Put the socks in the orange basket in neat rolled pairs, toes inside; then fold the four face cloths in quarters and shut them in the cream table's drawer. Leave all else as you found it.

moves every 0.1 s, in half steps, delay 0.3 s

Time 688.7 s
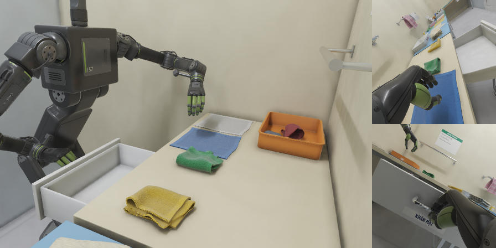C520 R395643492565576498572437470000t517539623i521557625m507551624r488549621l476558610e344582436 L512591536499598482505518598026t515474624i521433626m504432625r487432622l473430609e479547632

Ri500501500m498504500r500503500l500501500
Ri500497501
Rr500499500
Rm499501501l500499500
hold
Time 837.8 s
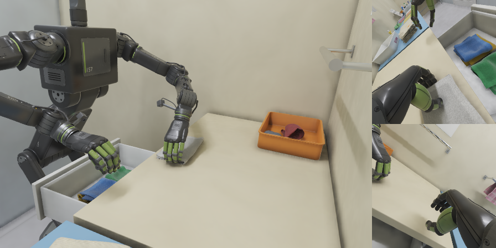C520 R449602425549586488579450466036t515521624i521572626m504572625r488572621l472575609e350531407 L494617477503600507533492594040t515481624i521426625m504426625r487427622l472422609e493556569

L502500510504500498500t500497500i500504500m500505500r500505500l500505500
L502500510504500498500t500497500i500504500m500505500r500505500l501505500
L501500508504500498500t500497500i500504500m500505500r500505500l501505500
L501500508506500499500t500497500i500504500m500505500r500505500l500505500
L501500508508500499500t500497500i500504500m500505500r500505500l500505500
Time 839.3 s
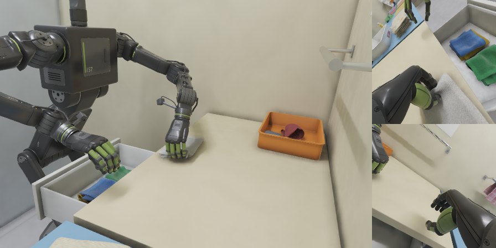C520 R449602425549586488579450466036t515521624i521572626m504572625r488572621l472575609e350531407 L496617481506598517532482593012t515473624i521445626m504448626r488452622l472448610e493553568

Lt500493499i499503499
Lt501486497i499505498m501505497
Lt501479495i499509497m501507497
Lt501479494i499510496m501507496
hold
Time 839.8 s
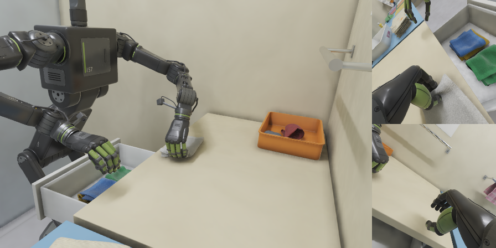C520 R449602425549586488579450466036t515521624i521572626m504572625r488572621l472575609e350531407 L496617481506598518533481593007t515472624i521450625m503451626r488452622l472451610e493553568

Lt501479494i499510496
L499496503
L499492503498500501500i499511496
L499482503494500501500
L501472506490500502500
L502462510489500505500
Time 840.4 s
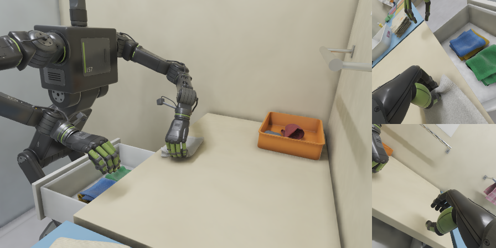C520 R449602425549586488579450466036t515521624i521572626m504572625r488572621l472575609e350531407 L496617481506598518533481593004t515470624i521450626m503451626r488452622l472451610e493553568

L505456515487500506500e509486531
L508452523483500505500
L509454531481500506500
L510460537481500506500
L511468541481500506500
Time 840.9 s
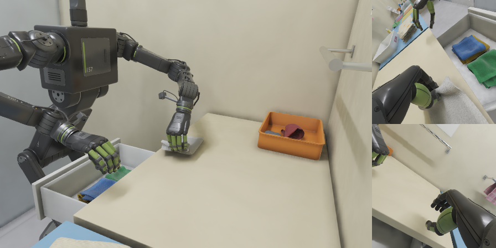C520 R449602425549586488579450466036t515521624i521572626m504572625r488572621l472575609e350531407 L496608483503600508533492594004t515470625i521450626m503451626r488452622l472451610e495551576

L513476545480500509500
L516482547478500510500
L517486549477500508500
L518490551477500508500i499512495
L516496552480502509500
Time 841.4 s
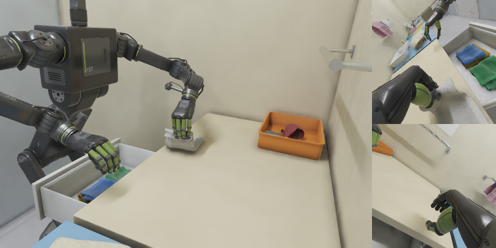C520 R449602425549586488579450466036t515521624i521572626m504572625r488572621l472575609e350531407 L499600491498600491533509594004t515469624i521450626m503451626r488452622l472451610e495552590

L516500552480500509500
L517506549479500507500
L515514550479500507500m502508496e474520542
L514520548479500507500e474520535
L515522544481500506500
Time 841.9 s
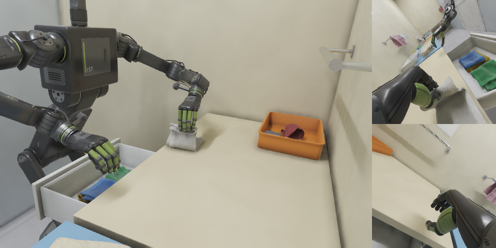C520 R449602425549586488580450466036t515521624i521572626m504572625r488572621l472575609e350531407 L504598505490595470531532590004t515468624i521449626m502450627r488453622l472451610e487559609

L511524536483500507500
L508524529487500506500
L506518519491500504500
L503510512
L501506506498502501500
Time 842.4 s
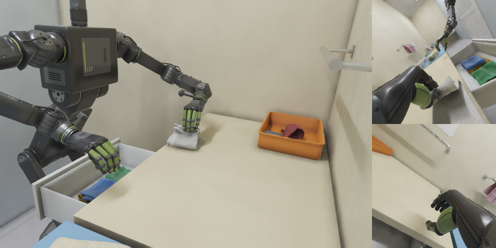C520 R449602426549586488579450466036t515521624i521572626m504572625r488572621l472575609e351531407 L508604515484588454529548583004t516468624i521448626m503450627r488453622l472451610e481565615

hold
hold
hold
hold
hold
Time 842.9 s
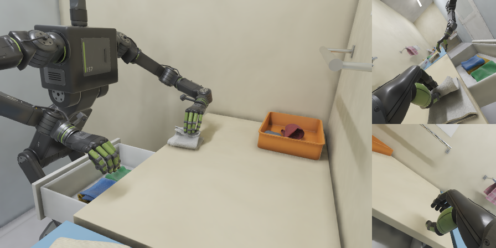C520 R449602425549586488580450466036t515521624i521572626m504572625r488572621l472575609e351531407 L508607517483586452529551581003t516468624i521448626m503450627r488453622l472451610e480566615

hold
L497498499
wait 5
L501504506497500499500
L502512510496500500500
L503518512494498502500
L504520514494498502500
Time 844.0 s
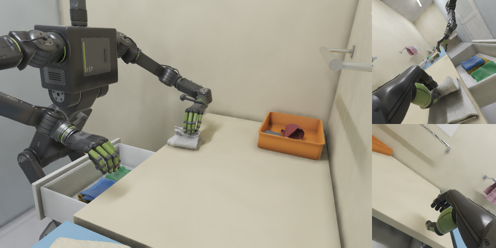C520 R449602425549586488580450466036t515521624i521572626m504572625r488572621l472575609e351531407 L508607517483586452529551581003t516468624i521448626m503450627r488453622l472451610e480567615

L503518512494500502500
L502516510
L501508506498500501500
hold
hold
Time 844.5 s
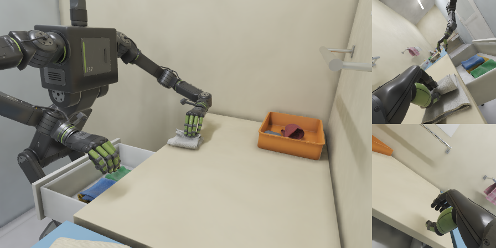C520 R449602426549586488580450466036t515521624i521572626m504572625r488572621l472575609e351531407 L509611519482584448528555579003t516468624i521448626m503450627r488453622l472451610e478569615

L497494499t501484495i499511496m501506496r499499500l500498500
L498492496t500493498i499500499m501497498r499492500l499492501
L498492496t500502500i499489500m501487499r500484500l499480501
L497494497t499506500i499485499m501487499r500483500l501482499
L497494499t500507501i500488498m501486499l501487499
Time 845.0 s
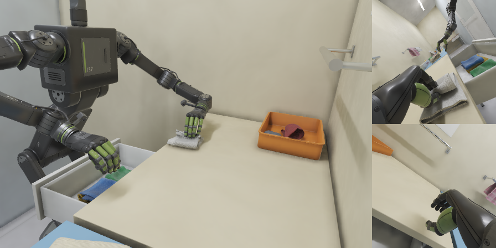C520 R449602425549586488580450466036t515521624i521572626m504572625r488572621l472575609e351531407 L509612520482583448527556579004t516468624i522448626m503449627r488452622l472451610e478570615

L497494499t500505500i500491498m500493499r500494500l501496499
L499494498t500501500i500497500m500498500
L499494498
L498496501i500501501
hold
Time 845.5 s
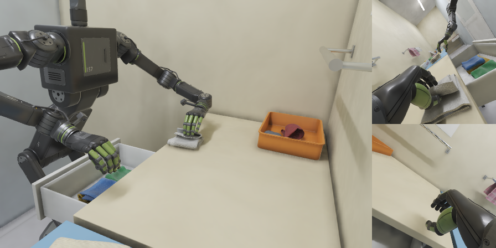C520 R449602425549586488580450466036t515521624i521572626m504572625r488572621l472575609e351531407 L509611519482583448527556579027t515474624i521432625m504432625r487433622l472430609e478570614

L501498508
L504498514
L506498524
L508496529
L508494529e502490514
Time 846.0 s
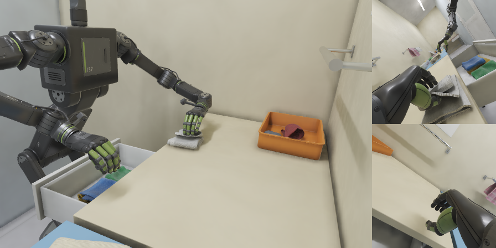C520 R449602425549586488580450466036t515521624i521572626m504572625r488572621l472575609e351531407 L509610519482583448527556579026t515474624i521433626m504433625r487432622l472430609e478569615

L506494524e503488512
L503490516504500498500
L502484510507500497500
L501478508511500495500
L501470506511500495500
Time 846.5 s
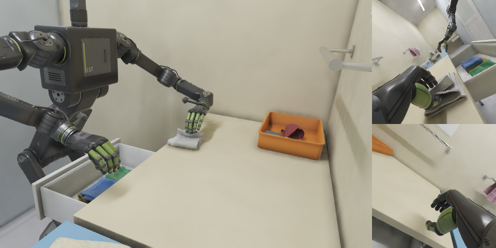C520 R449602426549586488579450466036t515521624i521572626m504572625r488572621l472575609e350531407 L511609526482583448527555579026t515474624i521433626m504433625r487432622l472430609e478567619

L500464504511500495500
L497464503510500498500
L496468502507500497500
L498478501
L499488503502502499500
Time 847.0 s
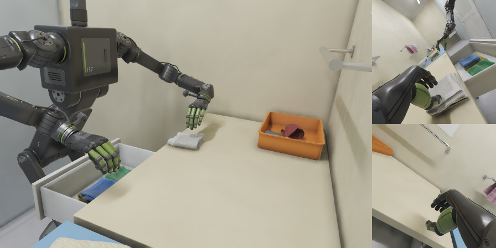C520 R449602426549586488580450466036t515521624i521572626m504572625r488572621l472575609e350531407 L512603527485589456529546584026t515474624i521433626m504433625r487432622l472430609e480561621

hold
L498498501500500500500
hold
hold
L497498497502500499500t500506500i500494500m500494500r500494500l500494500
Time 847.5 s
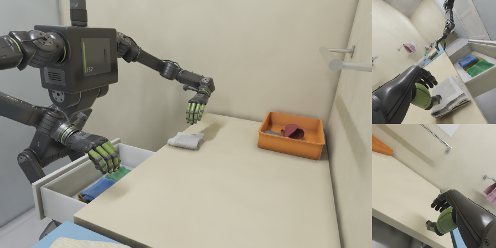C520 R449602425549586488580450466036t515521624i521572626m504572625r488572621l472575609e350531407 L512599527486590459530544585026t515474624i521433626m504433625r487432622l472430609e480559622

L496498491506500498500t500507500i500493500m500493500r500493500l500493500
L492496482511500495500
L489498474517500495500
L485498470521500493500
L483500466522500490500
L482502464524500490500
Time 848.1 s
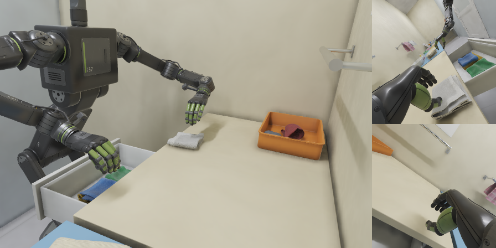C520 R449602426549586488580450466036t515521624i521572626m504572625r488572621l472575609e350531407 L511599525488593464531538587039t515480624i521426626m504426626r487425622l472424609e483558619

L485504465525500491500e529478461
L486504467525500491500
L486504467524500490500
L483510466522502490500
L482516464523502492500
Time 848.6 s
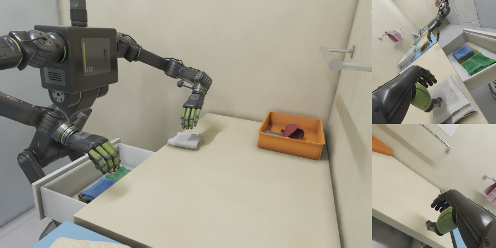C520 R449602425549586488580450466036t515521624i521572626m504572625r488572621l472575609e350531407 L508600517494598483533518593040t515481624i521426626m504426626r487425622l472423609e488554613

L483524466525500491500
L485528470524500490500
L489534479518500492500
L494536487515502494500
L497536497
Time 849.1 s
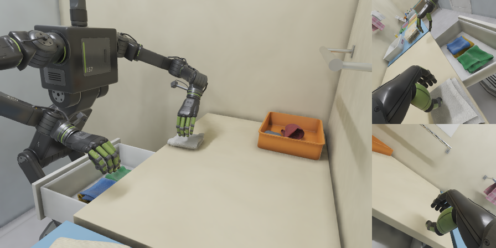C520 R449602425549586488580450466036t515521624i521572626m504572625r488572621l472575609e350531407 L504604508502600505534494594040t515481624i521426626m504426626r487425622l472423609e494551598

L498532501502500499500
L500524504
L499514503
L498506501
hold
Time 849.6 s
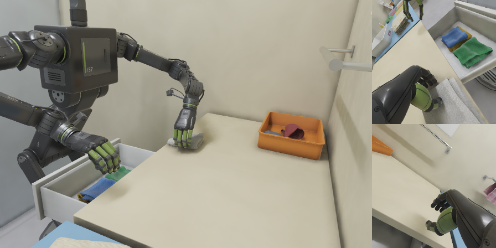C520 R449602425549586488580450466036t515521624i521572626m504572625r488572621l472575609e350531407 L503614505506598517534482592040t515481624i521426626m504426626r487425622l472423609e494554590

L499502503
hold
L500500504500500500500t500495500i500506500m500505500r500506500l500505500
L501500508506500498500
L503500512509500496500t500495500i500506500m500505500r500506500l500505500
L502500510509500496500t500495500i500506500m500506500r500506500l500505500
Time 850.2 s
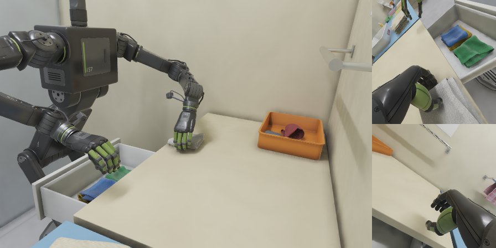C520 R449602425549586488579450466036t515521624i521572626m504572625r488572621l472575609e350531407 L503616504506598517534482592040t515481624i521426626m504426626r487425622l472423609e494555590

L501502508509500496500t500496500i500506500r500506500l500505500
L501502508509500496500t500496500i500506500m500506500r500506500l500505500
L501500508509500496500t500496500i500506500m500506500r500506500l500506500
L501500508512500497500t500496500i500507500m500506500r500506500l500506500
L501502506510500498500t500495500i500507499m500506499r500506499l501506500
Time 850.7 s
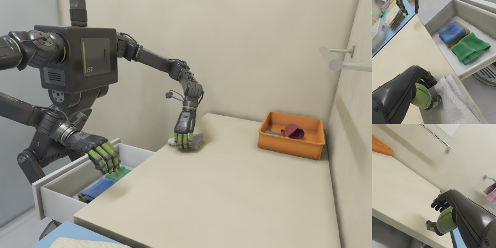C520 R449602425549586488579450466036t515521624i521572626m504572625r488572621l472575609e350531407 L503616506510596524534474590023t515474624i521436626m504435626r487436622l472432609e495553588

L500500504506500498500t500494500i500508499m500506499r500506499l501506500
Lt500493500i500508500m500506500r500506500l500506500
Lt500497499i500507499m500505500r500505500l500506500
Li500508498m500506500r500505500l500506500
Li500508498m500506500r500505500l500506500
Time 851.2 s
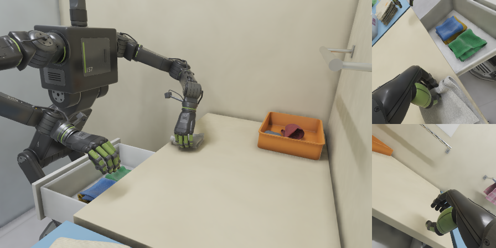C520 R449602425549586488579450466036t515521624i521572626m504572625r488572621l472575609e350531407 L504616507512594532533466588014t515472625i521443626m504443625r487444621l473441609e495552585

Lm500506499
Lt501489498i499504498m500502498
Lt501482496i499507497m500503497
Lt502475493i498510496m500505497
Lt503475493
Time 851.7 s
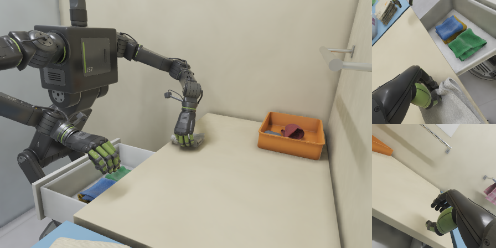C520 R449602425549586488580450466036t515521624i521572626m504572625r488572621l472575609e350531407 L504616507512594532533466588009t514474625i522450626m504450626r487453622l472451610e495552585

Li499510496
hold
Lm501506497
L499494503498500501500t503475493m501507497
L500488504496500502500
L500476504494500502500i498511496e505486511
L500466504493500503500m502508497
L500452504491500504500t503475492
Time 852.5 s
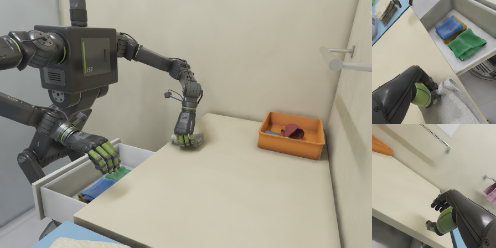C520 R449602425549586488580450466036t515521624i521572626m504572625r488572621l472575609e350531407 L504615508512594532533466588006t514471625i522451625m503449626r487453622l472451610e495552586

L500440504488500503500
L496430502488502503500i499513495
L491428500487502506500
L489430496487502506500
L482438495487502506500
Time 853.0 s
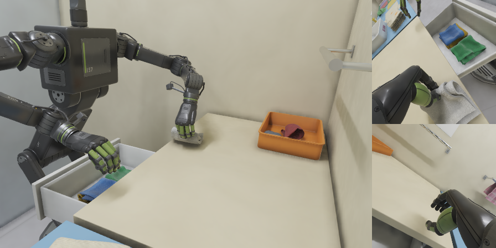C520 R449602425549586488579450466036t515521624i521572626m504572625r488572621l472575609e350531407 L504604508509597524534475591005t514470625i521450626m505449627r487453622l472451610e497547591

L470448491489502505500
L455456491489502505500
L441466491489502505500e501492506
L431476491491502504500
L427486493494502502500
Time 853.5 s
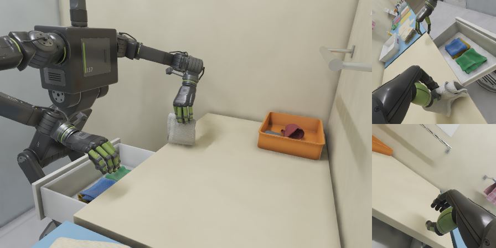C520 R449602425549586488579450466036t515521624i521572626m504572625r488572621l472575609e350531407 L500589505506599513536486592005t515470625i522450626m505449627r487453622l472451610e497544594

L429496496496502502500
L429502498
L426502500498502501500
L424502500
L426504501498502501500
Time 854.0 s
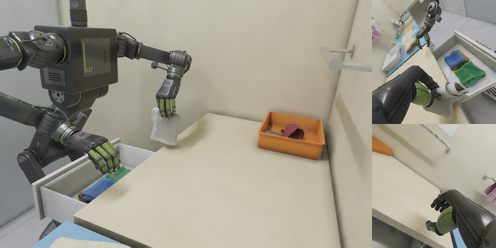C520 R449602425549586488579450466036t515521624i521572626m504572625r488572621l472575609e350531407 L482584502503600506538493592005t515470625i522450626m505449627r487453622l472451610e497543595

L434504503
L439508505499500503500
L447516503m500509495
L453528503502500499500
L460540502
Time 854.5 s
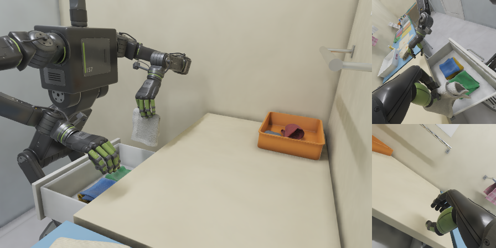C520 R449602425549586488580450466036t515521624i521572626m504572625r488572621l472575609e350531407 L461585502503600505539494592005t515470625i522450626m505449627r487453622l472451610e497547590

L466548502502500499500e492526486
L477546501502500499500e493520490
L484538503e492520492
L489526505
L493514503
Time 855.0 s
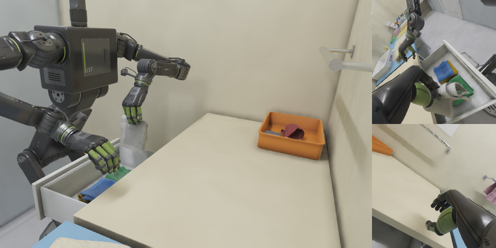C520 R449602425549586488579450466036t515521624i521572626m504572625r488572621l472575609e350531407 L451594502503600507539492592005t514470625i522450626m504449627r487453622l472451610e495552586

hold
hold
L499498503
hold
hold
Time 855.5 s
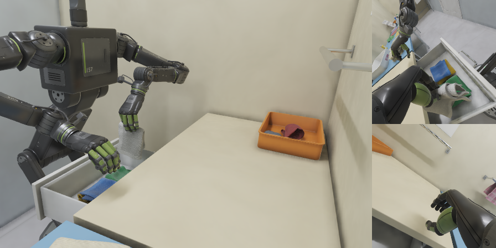C520 R449602425549586488580450466036t515521624i521572626m504572625r488572621l472575609e350531407 L448601502503600508539492592005t514470625i522450626m504449627r487453622l472451610e494556586

hold
hold
hold
hold
hold
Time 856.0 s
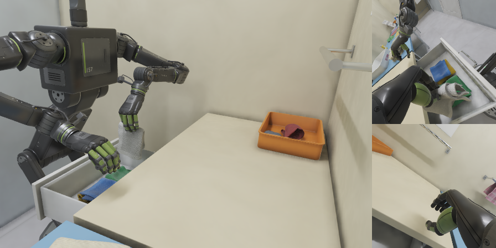C520 R449602425549586488579450466036t515521624i521572626m504572625r488572621l472575609e350531407 L448601502503600508539492592005t514470625i522450626m504449627r487453622l472451610e494556586

hold
hold
hold
hold
hold
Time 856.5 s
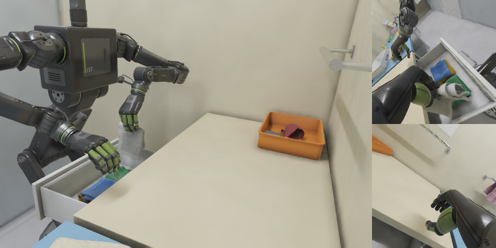C520 R449602425549586488579450466036t515521624i521572626m504572625r488572621l472575609e350531407 L448601502503600508539492592005t514470625i522450626m504449627r487453622l472451610e494556586

hold
L499500503502500499500
L499504503
L501508502
L501512502
L501518502502500499500
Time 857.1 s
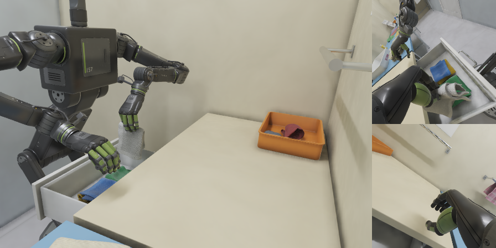C520 R449602425549586488579450466036t515521624i521572626m504572625r488572621l472575609e350531407 L448601502504600509539491592005t514470625i522450626m504449627r487453622l472451610e494556585

L501522502504500498500
L502526504503502497500
L502528506503502497500
L501530508504500498500
L502528510506500498500
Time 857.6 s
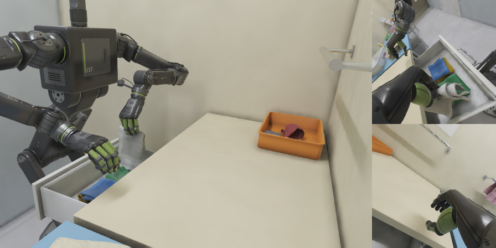C520 R449602425549586488580450466036t515521624i521572626m504572625r488572621l472575609e350531407 L449606502504599511539489591005t514470625i522450626m504449627r487453622l472451610e493558585

L505526517507500497500
L510524524507500497500
L513524529509500496500
L510524528509500496500
L506526519509500496500
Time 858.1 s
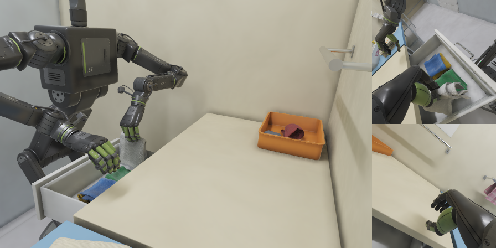C520 R449602425549586488580450466036t515521624i521572626m504572625r488572621l472575609e350531407 L450614505507599516539483590005t514470625i522450626m504449627r487453622l472451610e492560586

L501528506509500496500
L495528493510500493500
L491528484512500493500
L488522477511500495500
L486514473507500497500
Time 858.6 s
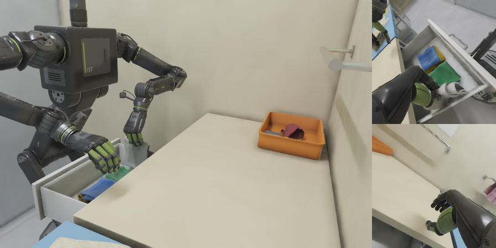C520 R449602425549586488580450466036t515521624i521572626m504572625r488572621l472575609e350531407 L452622510510596524539473588005t514470625i522450625m504449627r487453622l472451610e491562585

L485510470506500498500
L484510468507500497500
L485512470507500497500
L485514471505500496500
L486518473503500497500
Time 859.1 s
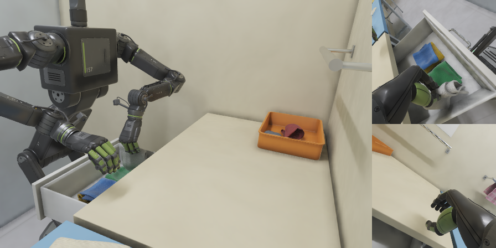C520 R449602425549586488580450466036t515521624i521572626m504572625r488572621l472575609e350531407 L449627502514594533537465586005t514470626i522451625m504450627r487453622l472451610e489565571

L486520473506500498500
L488522477506500498500
L490522478504500498500
L491526480502500499500
L490528482502500499500
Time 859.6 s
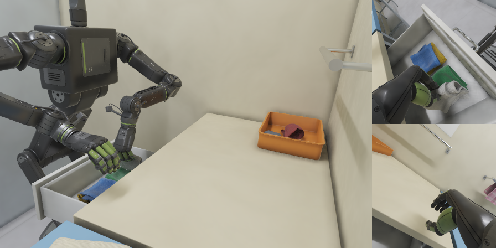C520 R449602425549586488580450466036t515521624i521572626m504572625r488572621l472575609e350531407 L446631495516591538536459584005t514470626i522451625m504450627r487453622l472451610e485567562

L491528484
L492526486
L493524490
L495522493499500498500e490504487
L496518495
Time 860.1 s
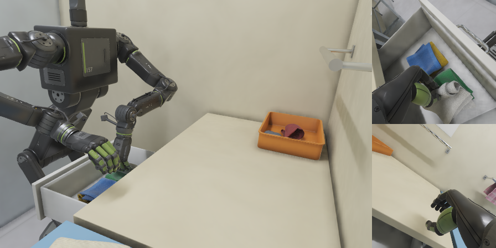C520 R449602425549586488580450466036t515521624i521572626m504572625r488572621l472575609e350531407 L443639489517590540536456582005t514470626i522451625m504450626r487453622l472451610e479571555

L498512496
L500508500
L498504501
hold
hold
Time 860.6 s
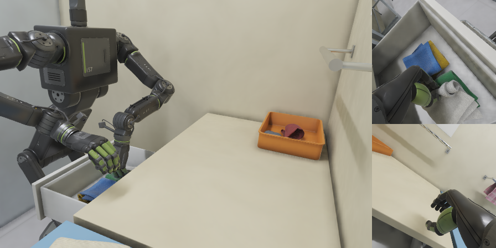C520 R449602425549586488579450466036t515521624i521572626m504572625r488572621l472575609e351531407 L443645487518590540536456583005t514470626i522451625m504450626r487453622l472451610e477573553

hold
L497498499494500502500
L497498497489500505500
L498500496487500506500
L498500496489500505500
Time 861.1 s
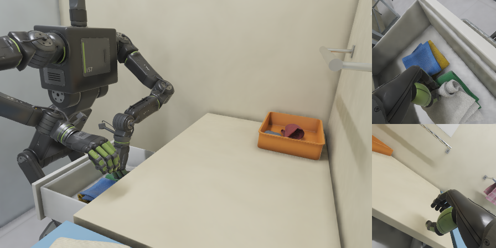C520 R449602425549586488580450466036t515521624i521572626m504572625r488572621l472575609e351531407 L442645487517591539536458583005t514470626i522451625m504450626r487453622l472451610e477573553

L497498497493500503500
L498498501
hold
hold
hold
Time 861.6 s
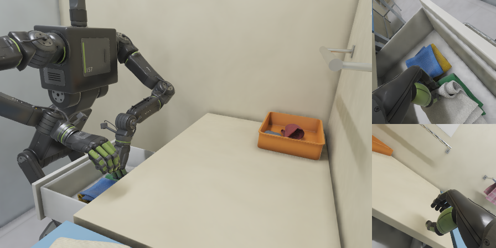C520 R449602425549586488579450466036t515521624i521572626m504572625r488572621l472575609e351531407 L442646485514594532537465586005t514470626i522451625m504449627r487453622l472451610e478574556

hold
hold
L499500503
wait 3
L498496501t502478493i498509496m500506497r500498500l500498500
L497492499t501488496i499496500m500497498r500492500l499493500
L498492496t501499499i500487501m500487500r499485500l499486500
L498494496t501503499i499483501m501485499r500481501l500484500
L497496499t501505500i499485498m501487499r501488500l501489500
